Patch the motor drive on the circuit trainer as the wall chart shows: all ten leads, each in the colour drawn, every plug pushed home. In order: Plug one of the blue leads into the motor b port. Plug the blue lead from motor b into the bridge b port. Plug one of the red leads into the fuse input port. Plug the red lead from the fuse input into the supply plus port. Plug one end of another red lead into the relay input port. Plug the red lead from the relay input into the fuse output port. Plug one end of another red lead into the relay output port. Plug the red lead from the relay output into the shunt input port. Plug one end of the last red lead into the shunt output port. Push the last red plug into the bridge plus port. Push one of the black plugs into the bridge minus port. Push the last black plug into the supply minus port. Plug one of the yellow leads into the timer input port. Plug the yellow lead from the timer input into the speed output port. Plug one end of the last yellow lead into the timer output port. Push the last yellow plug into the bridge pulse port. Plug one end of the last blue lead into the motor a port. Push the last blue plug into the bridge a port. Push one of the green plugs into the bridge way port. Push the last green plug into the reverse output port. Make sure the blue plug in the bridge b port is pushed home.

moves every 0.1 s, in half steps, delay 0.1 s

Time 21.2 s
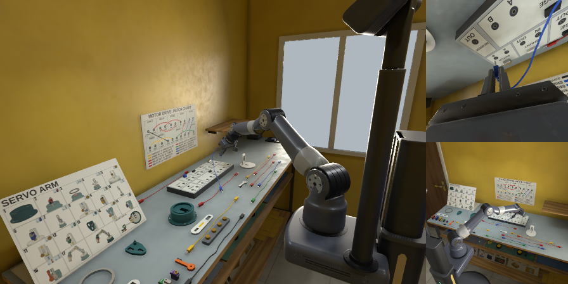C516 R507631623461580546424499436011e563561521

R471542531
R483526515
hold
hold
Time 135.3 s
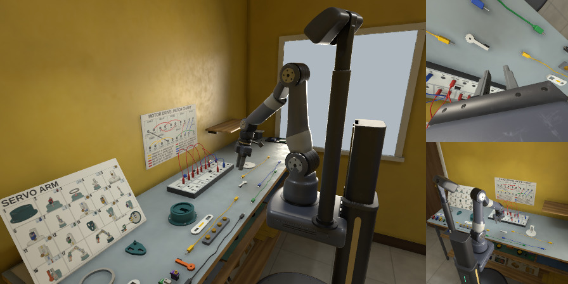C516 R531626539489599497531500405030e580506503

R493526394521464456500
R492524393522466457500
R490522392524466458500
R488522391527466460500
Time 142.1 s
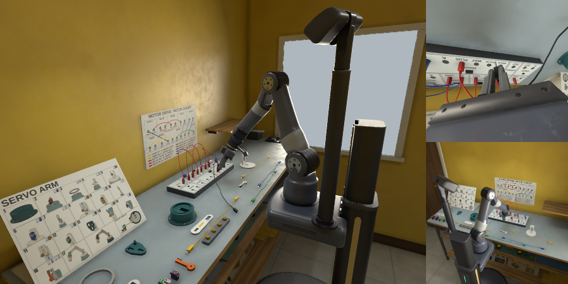C516 R500632565446584501499500400011e563516526

R450530490500504507500
R473522490500502504500
hold
hold
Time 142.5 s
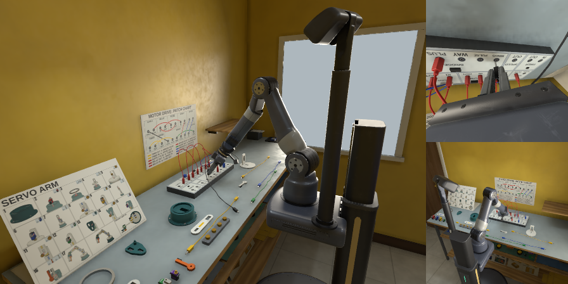C516 R491637563442581503496500400011e557520528

hold
hold
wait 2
R499498497
hold
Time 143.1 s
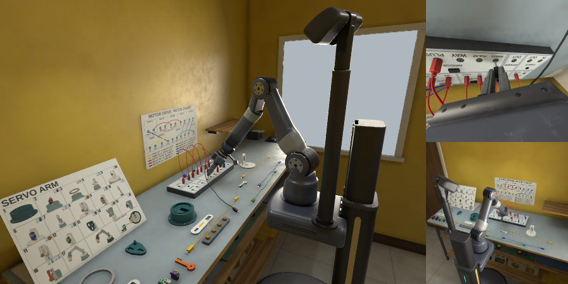C516 R490637563441581503496500400011e557520528

hold
hold
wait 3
R500502500
R499506502
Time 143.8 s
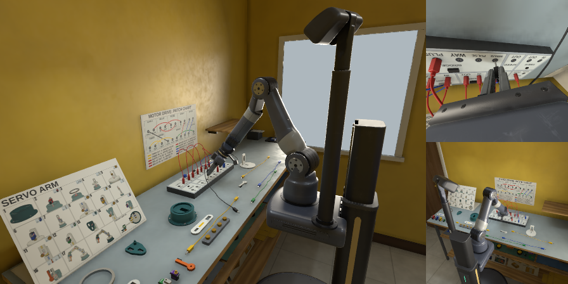C516 R490637563441581503496500400011e557520528

R497506501
R496506500
R496506500
hold
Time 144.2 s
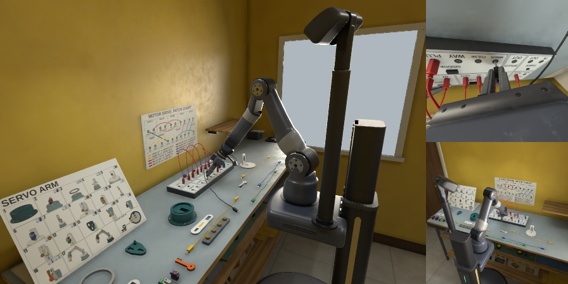C516 R489639563441581503496501400011e556521529

R500502500
R503504499
R503508499
R503512499
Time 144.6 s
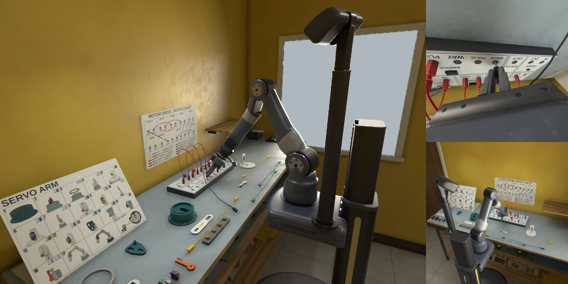C516 R489640563441581503496500400011e555521530

R503512499
R503514499
R503514499
R503514499
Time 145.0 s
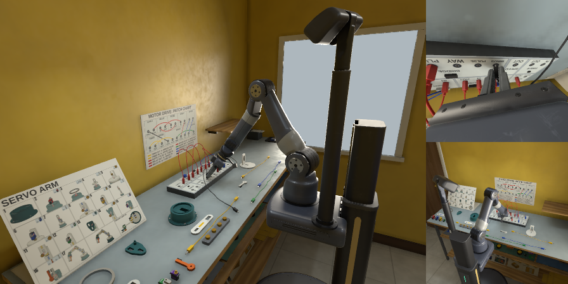C516 R489641563441581503496500400011e554522531

R502518501
R502522501
R502522501
R500500500500500500500
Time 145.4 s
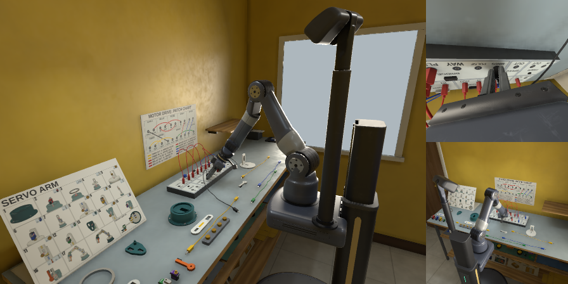C516 R489643563440580503496500400011e553523532

R502500501499500497500
hold
hold
hold
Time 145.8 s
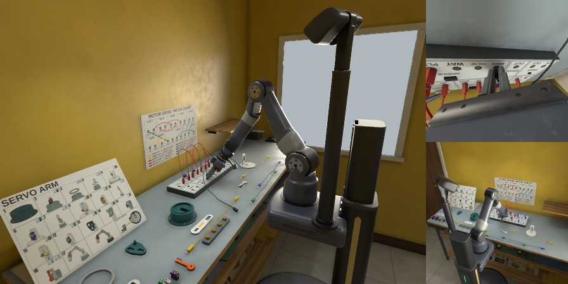C516 R489643563441581502496500400011e553523532

hold
hold
R502500501501500498510
R502500501501500498506
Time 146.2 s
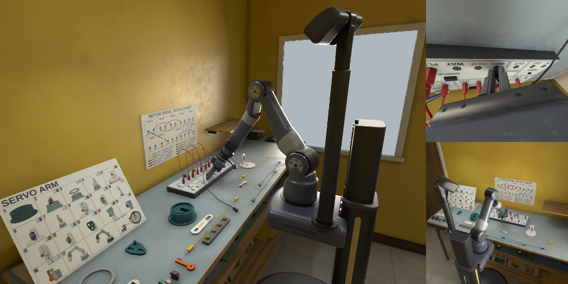C516 R489643563441581502496500400016e553523532

R501500498501500498514
R507494497499502497500
R515484498499506494500
R520478498499508490500
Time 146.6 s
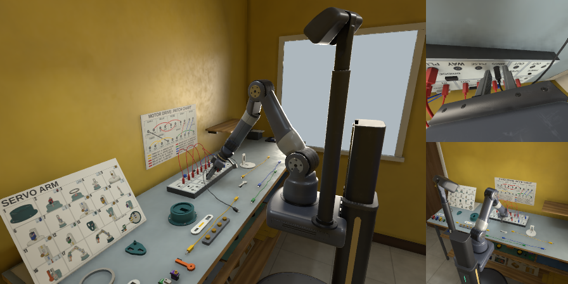C516 R490642563443582503495500400030e554523531

R521476497500508486500
R524474496499510483500
R528472494497514482500
R528472489497516479500
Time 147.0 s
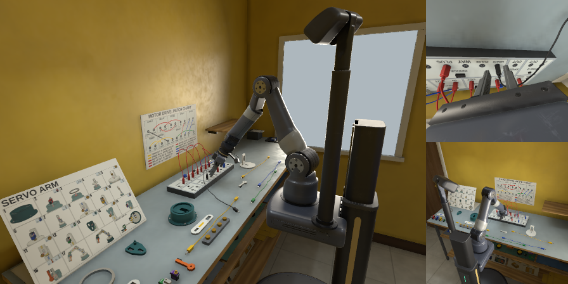C516 R496636562454588507486500401030e559517524

R530470486496516476500
R535470477494518472500
R542472463491522466500
R544482445487528461500
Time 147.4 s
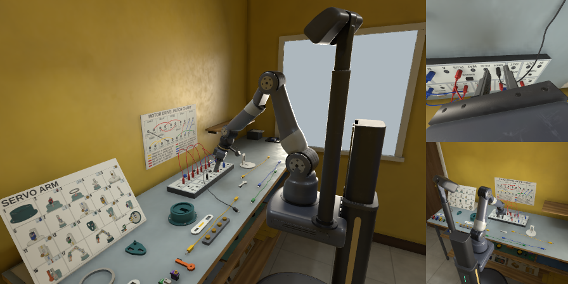C516 R503630556474596507472500404030e564513516

R538496429484532457500
R531506418481532455500
R528512411478532456500
R523516411474534458500
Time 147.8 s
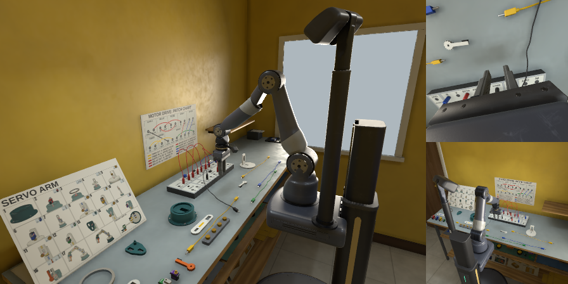C516 R510630540507600497450501413030e559513512

R520518408471534460500
R517518409467532463500
R517518409464532463500
R518518407463534465500
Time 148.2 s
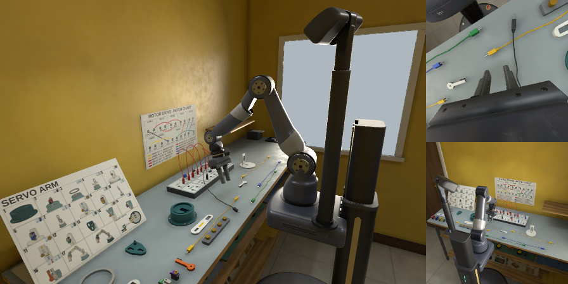C516 R514634520531590470430501429030e548519513

R517520409461534468500
R517524416460532473500
R516528430464528478500
R515530446470522484500
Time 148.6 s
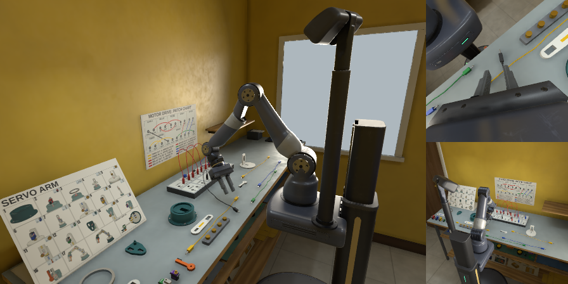C516 R517638504538573444417501445030e540525516

R512534463478516491500
R508524479487510494500
R504510490
hold
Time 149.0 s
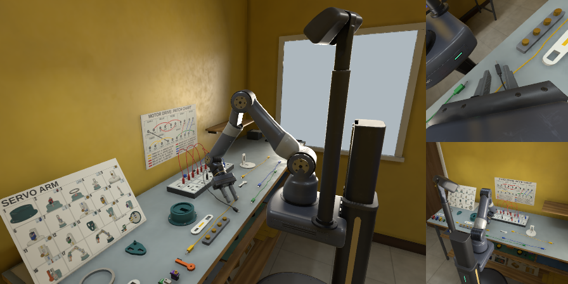C516 R519644497537562431412501453030e533533521

hold
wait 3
R503500502
hold
hold
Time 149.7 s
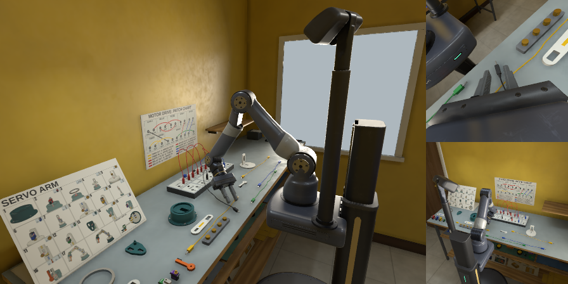C516 R519644497537562431412500453030e532533521

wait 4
R507510493499498502500
R511522483499496502500
R513526480500494500500
R511524483
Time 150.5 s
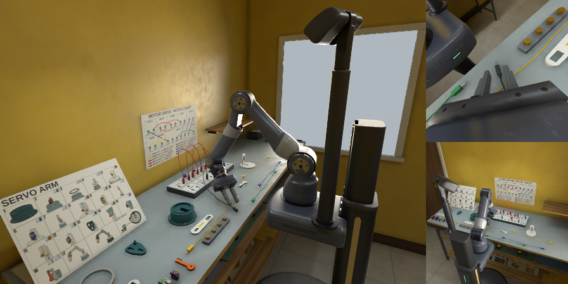C516 R521647495538562431413500451030e530535520

R510520488500498500500
R507514493
R505510496
R503506499500500500470
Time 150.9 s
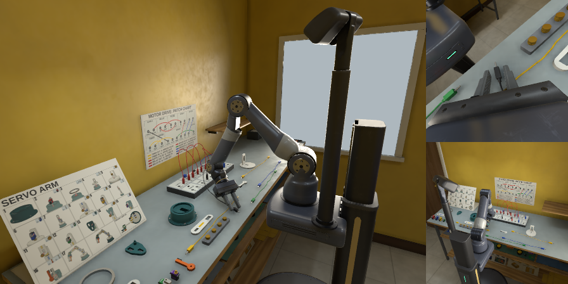C516 R522651492539562432413500450030e528537520

hold
hold
R503504499
hold
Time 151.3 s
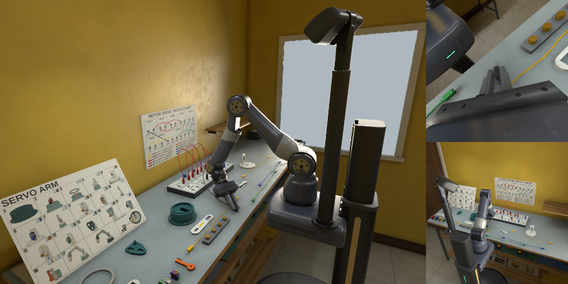C516 R522651493539562432413500450012e528538520

hold
hold
hold
R496480502507500504500
R489456507515500510500
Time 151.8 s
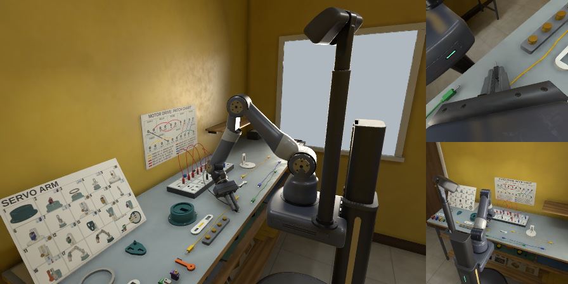C516 R522651493539562432413500450011e528538520

R470442521528500515500
R446442537538500522500
R426452550545500526500
R412466561548500528500
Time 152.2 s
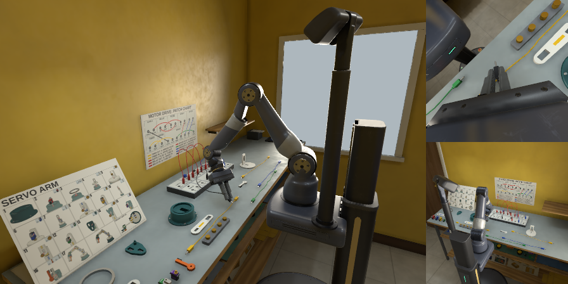C516 R510639500527584453413500450011e542522511

R406476563550500529500
R405480565550502529500
R405484565550502529500
R406486566550500529500
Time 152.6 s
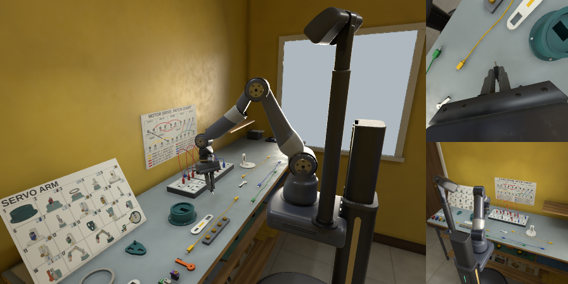C516 R492634513510598483413500451011e545519507

R406490566550500529500
R405492568552500530500
R406494566553500529500
R410496564551502528500
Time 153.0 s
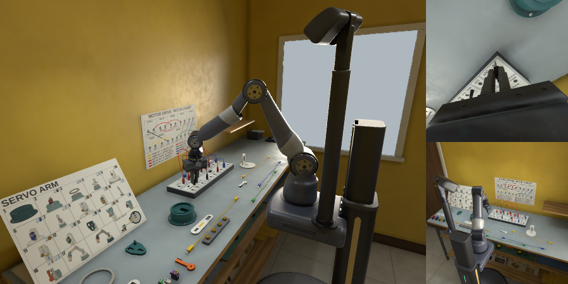C516 R468632529486595526413501451011e540522502

R422506560543500525500
R439516552537500521500
R460524541525500516500
R476526530517500511500
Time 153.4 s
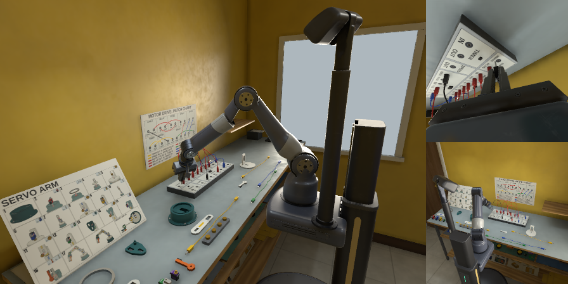C516 R453634540472582550413500451011e531529502

R491518518
hold
hold
hold
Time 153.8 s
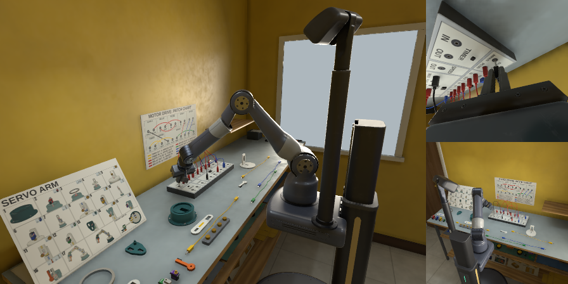C516 R452637542470580553413500451011e529531502

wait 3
R504498500
R504498500502500501500
R503498502
hold
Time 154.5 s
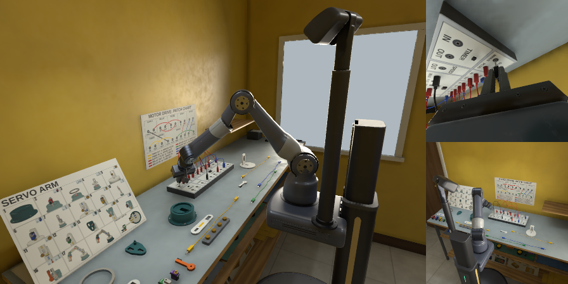C516 R452637542470579553413500451011e529531502

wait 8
R500500500
R499502502
R500504504
R498506506
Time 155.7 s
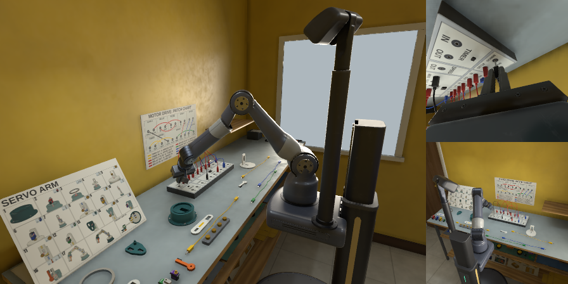C516 R452637542470579553413500451011e528532502

R500504504
R501502503
R502502501
R502504501
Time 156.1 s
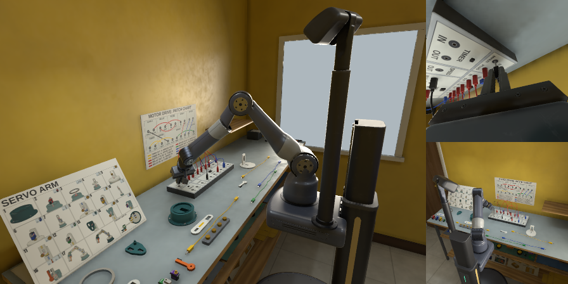C516 R451639543470579553413500451011e527533503

R503506499
R503508499
R503510499
R503514499
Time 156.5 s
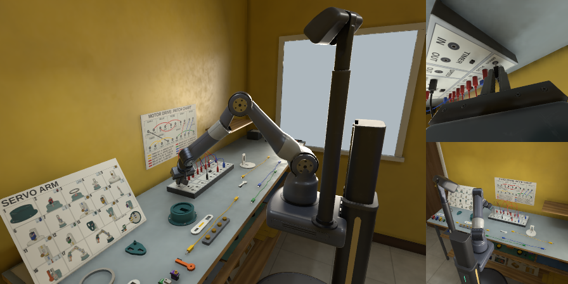C516 R451640543470579554413500451011e527534503

R503516499
R503514499
R503518499
R503520499
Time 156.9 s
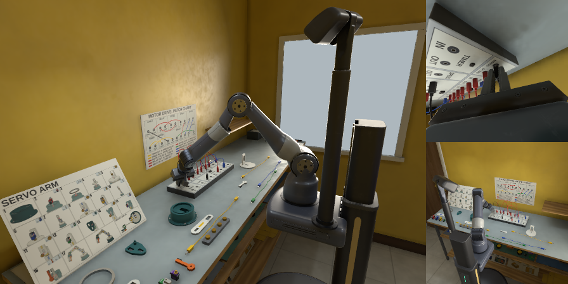C516 R451641543470578554413500451011e526534503

R503524499
R503522499
R503526499
R499500502500500500500
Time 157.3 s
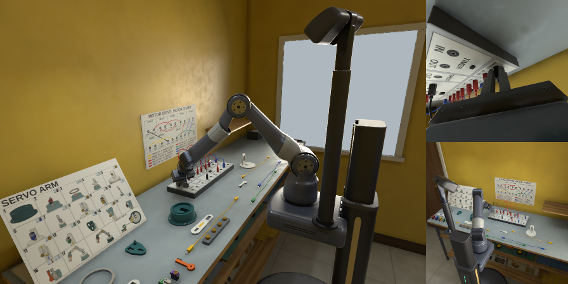C516 R451643543469578555413500451011e525535502

R502500501497500498500
hold
hold
hold
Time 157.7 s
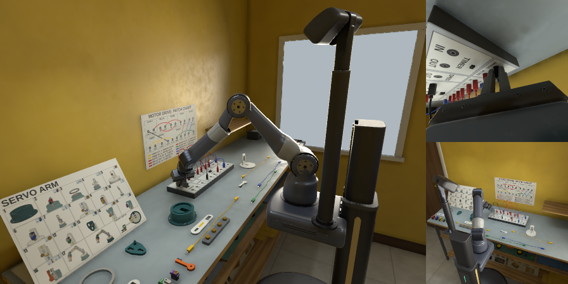C516 R451642543470579554413500451011e525535503

hold
R503502499498500499510
R503502499498500499506
hold
hold
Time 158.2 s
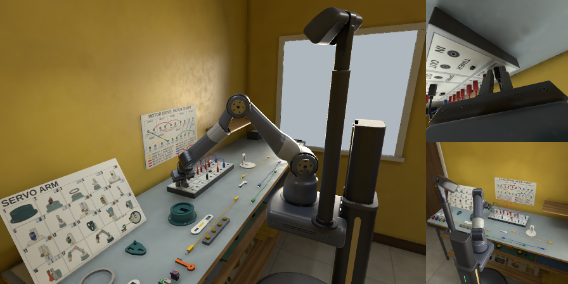C516 R451643543471579554413501451017e525535503

R503496499499500502513
R509482489
R518464476
R530442460497500498500
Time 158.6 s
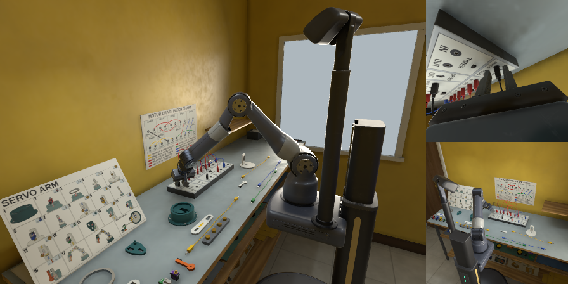C516 R453639540470579553413500451030e528532501

R542424448493504496500
R553410446484512492500
R561404444471522486500
R566410437460528482500
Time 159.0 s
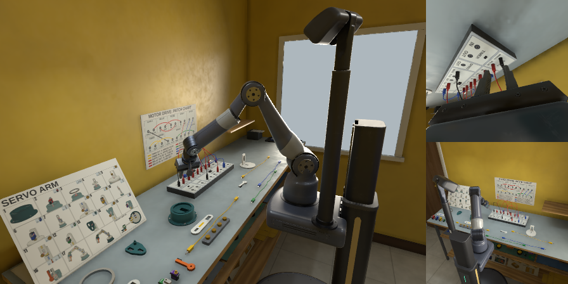C516 R464621529479587546409499459030e543520497

R570422423452532482500
R560456401449532484500
R544494381448532489500
R529524372447534490500
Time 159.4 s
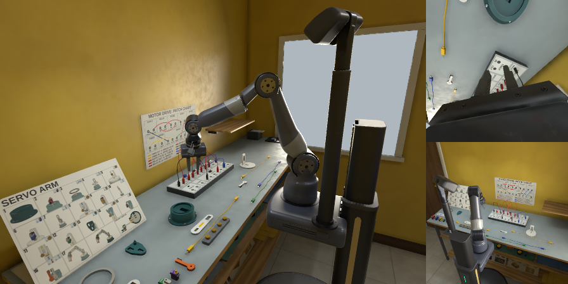C516 R476611508496599514402499483030e552514495

R517542371446534492500
R512552373446534496500
R509552373445536501500
R509550373445536505500
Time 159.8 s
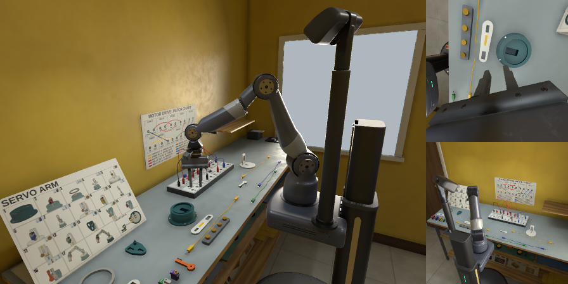C516 R479622480498597475400500509030e548516493

R506550374446534511500
R505546380450532511500
R502540392456530513500
R499536407463526514500
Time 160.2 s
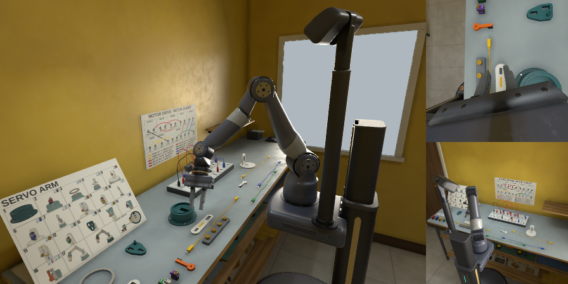C516 R479631456483583447405500530030e545518491

R501534423468522513500
R500534436474518512500
R496534450479516511500
R495534464483512508500
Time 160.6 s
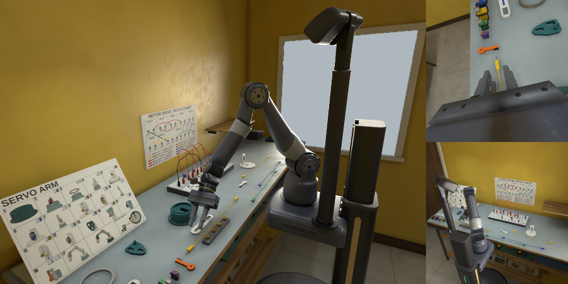C516 R479639439466567434411500546030e536525483

R495532473489508507500
R497520486
R500508496497502501500
hold
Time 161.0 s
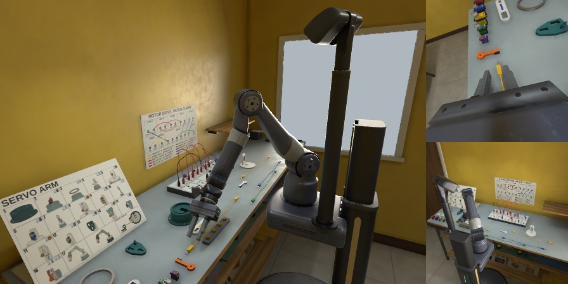C516 R478644435461563432413500549030e531529481

hold
R502498501
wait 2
R497510493
R494522487499498502500
R491526485
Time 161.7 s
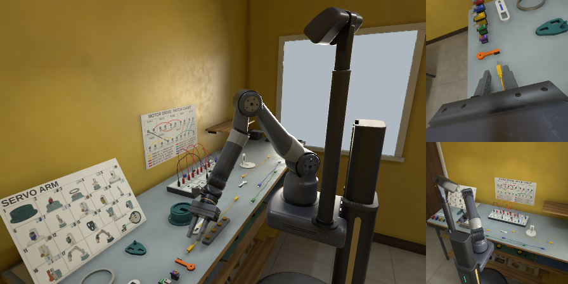C516 R477646434461562432413500549030e529532479

R491522487500498500500
R495518490
R497514493
R499510497
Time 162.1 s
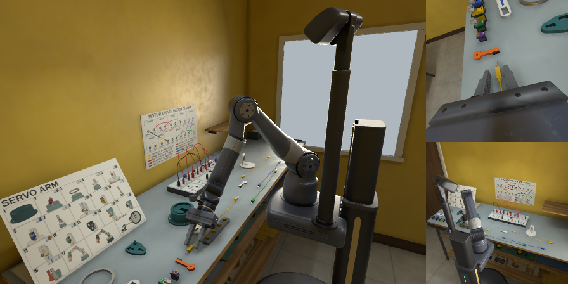C516 R475651431462562431412500548030e526536477

R502504501500500500470
R502502501
hold
hold
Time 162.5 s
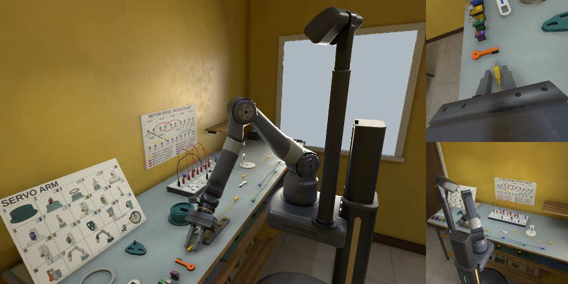C516 R474652431462562431412500548016e525537477

R507502497500500500500
hold
hold
hold
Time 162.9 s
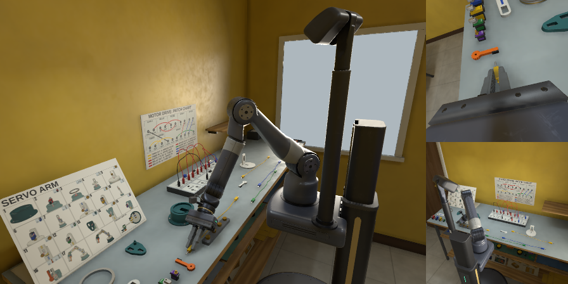C516 R475652431462562431412500548011e525537477

R502480501504496498500
R501458506508494495500
R500446519513492494500
R501450532517488492500
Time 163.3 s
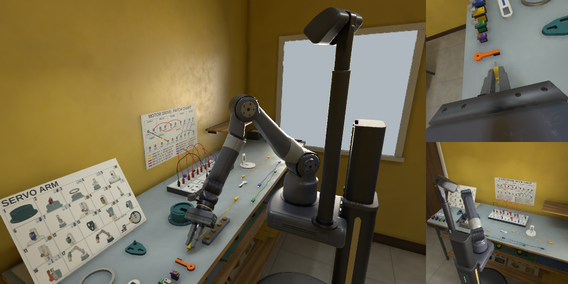C516 R475646432466566433411500545011e531530479

R505460545523484491500
R507468561526482488500
R507472575532480487500
R508474588538478488500
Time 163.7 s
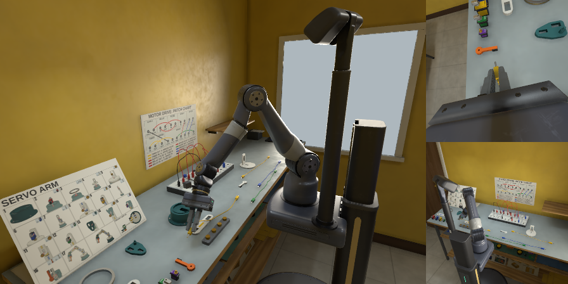C516 R475638443479579442406500534011e538523485

R507476601545474488500
R503478615550470489500
R499484622551470490500
R497486625554470494500
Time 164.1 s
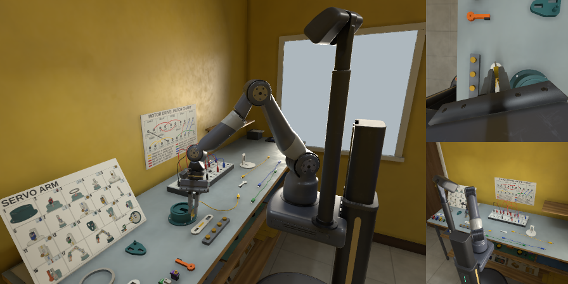C516 R476633466495595469401499514011e541521489

R496490623554470496500
R493492623554468501500
R494496622553468503500
R496498623553468505500
